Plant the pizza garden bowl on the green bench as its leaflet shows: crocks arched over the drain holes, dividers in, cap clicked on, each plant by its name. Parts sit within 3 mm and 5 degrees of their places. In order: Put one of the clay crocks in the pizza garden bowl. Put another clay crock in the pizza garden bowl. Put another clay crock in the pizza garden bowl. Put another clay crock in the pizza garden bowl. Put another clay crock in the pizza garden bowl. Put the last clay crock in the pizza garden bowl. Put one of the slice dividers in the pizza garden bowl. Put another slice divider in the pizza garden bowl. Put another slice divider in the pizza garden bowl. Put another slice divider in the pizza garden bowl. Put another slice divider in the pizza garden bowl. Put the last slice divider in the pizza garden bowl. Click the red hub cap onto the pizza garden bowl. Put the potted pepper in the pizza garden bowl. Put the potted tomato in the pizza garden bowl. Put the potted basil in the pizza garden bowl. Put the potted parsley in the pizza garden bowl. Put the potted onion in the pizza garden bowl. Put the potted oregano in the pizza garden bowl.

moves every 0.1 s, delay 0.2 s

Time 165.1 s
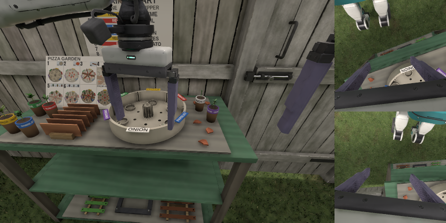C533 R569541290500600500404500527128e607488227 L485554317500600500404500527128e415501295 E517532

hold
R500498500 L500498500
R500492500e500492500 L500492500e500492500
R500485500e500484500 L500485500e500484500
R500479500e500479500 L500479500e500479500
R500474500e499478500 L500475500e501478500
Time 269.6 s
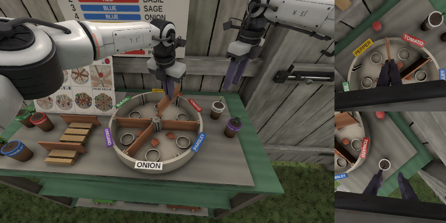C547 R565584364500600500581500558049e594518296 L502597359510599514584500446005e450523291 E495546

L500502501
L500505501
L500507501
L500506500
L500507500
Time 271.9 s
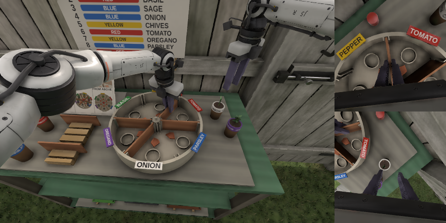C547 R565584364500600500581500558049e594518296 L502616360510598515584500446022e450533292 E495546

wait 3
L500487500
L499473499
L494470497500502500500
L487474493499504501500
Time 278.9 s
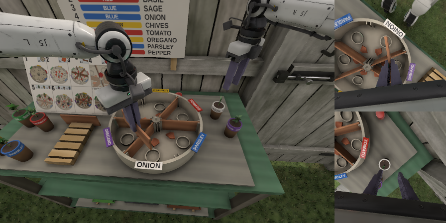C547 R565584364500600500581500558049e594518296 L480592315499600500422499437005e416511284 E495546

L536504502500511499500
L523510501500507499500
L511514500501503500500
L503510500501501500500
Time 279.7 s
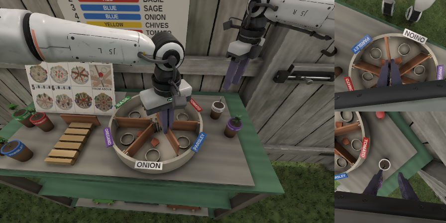C547 R565584364500600500581500558049e594518296 L499597316500600501411500454005e431515288 E495546

L500502500
L500505500500501500500
L500506500
L500506500
L500508500
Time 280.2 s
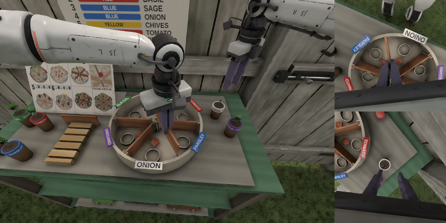C547 R565584364500600500581500558049e594518296 L499598316500600501411500455005e431516289 E495546

L500510500
L500513500
L500517500
L500520500
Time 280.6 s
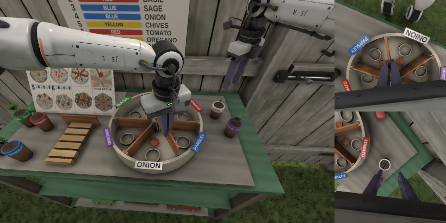C547 R565584364500600500581500558049e594518296 L499602316500600501411500455005e431518289 E495546

L500520500
L500518500
L500516501
L500512500
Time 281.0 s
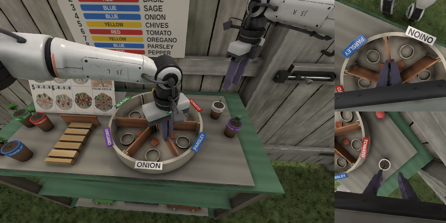C547 R565584364500600500581500558049e594518296 L499610316500600501411500455005e432522291 E495546

L500508500
hold
hold
hold
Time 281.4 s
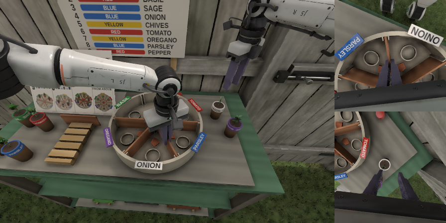C547 R565584364500600500581500558049e594518296 L499615316500600501411500455005e432524291 E495546

L500500500
L500500500500500500517
hold
hold
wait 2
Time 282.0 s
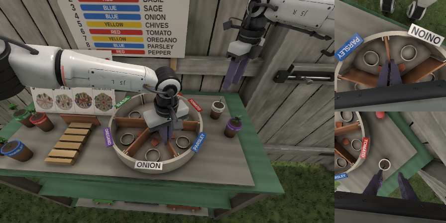C547 R565584364500600500581500558049e594518296 L499615316500600501411500455015e432524291 E495546

hold
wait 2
L500488500e499490498
L499475500
L496471501500499500500
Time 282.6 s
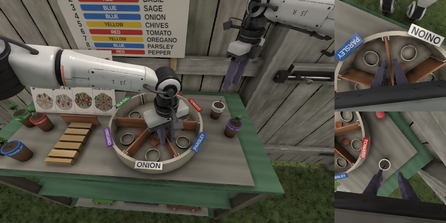C547 R565584364500600500581500558049e594518295 L499612316500600501411501455022e432523291 E495546

L489475503500497500500
L477481507500493500500
L464487511499488500500
L456493513499486500500
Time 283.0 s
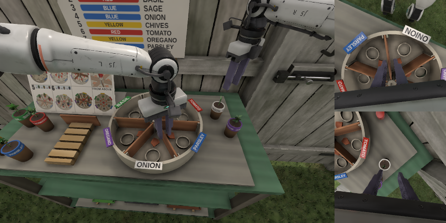C547 R565584364500600500581500558049e594518296 L492602318500600501415501448022e427517288 E495546

L453498514500485500500
L452500515500485500500e469497488
L451500515499485501500
L451500515500484501500
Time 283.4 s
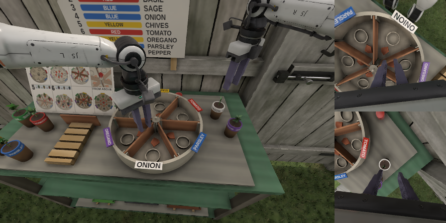C547 R565584364500600500581500558049e594518296 L474601324501600501427501432022e412516283 E495546

L451501515500484500500
L451501515500485500500
L452501515500485501500
L452501515500485501500
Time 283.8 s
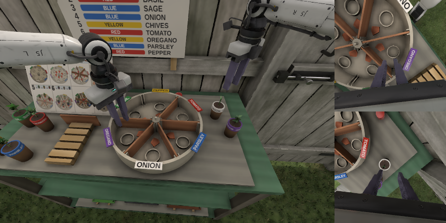C547 R565584364500600500581500558049e594518296 L452601330501600500445501416022e400517277 E495546

L451501515500485500500e485502490
L451501515500485500500
L452500515500485500500
L452501514500484501500
